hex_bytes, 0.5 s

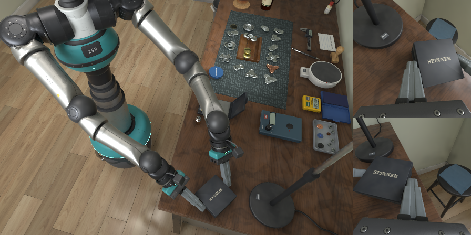R 81 829 184, 70 55 -46, -62 14 -77, 0. L 174 823 261, 21 79 -58, -82 -18 -54, 0. Camera 866, 0 84 54, 100 0 0

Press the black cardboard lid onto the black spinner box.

85F7D47ED82189182BFB48747F179D83987785DFFF
